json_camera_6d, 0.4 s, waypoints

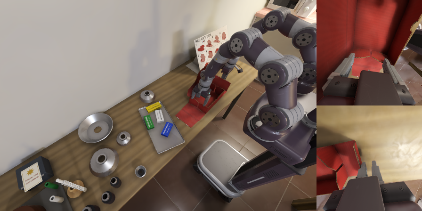R 518 -215 1137, 0 61 79, 71 -56 43, 18. L 279 -36 984, 0 62 79, 73 54 -42, 85. Base. Camera 844, -1 -61 -79
{"right": {"position": [0.518, -0.215, 1.137], "rotation": [-0.704, -0.562, 0.434, 0.710, -0.561, 0.426], "gripper": 0.018}, "left": {"position": [0.279, -0.036, 0.984], "rotation": [0.685, -0.575, 0.448, 0.728, 0.540, -0.422], "gripper": 0.085}, "base": [0.000, 0.000, 0.000]}

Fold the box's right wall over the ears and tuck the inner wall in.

{"right": {"position": [0.508, -0.225, 1.108], "rotation": [-0.710, -0.547, 0.443, 0.704, -0.563, 0.432], "gripper": 0.074}, "left": {"position": [0.279, -0.027, 0.992], "rotation": [0.688, -0.579, 0.438, 0.725, 0.529, -0.441], "gripper": 0.086}, "base": [0.000, 0.000, 0.000]}
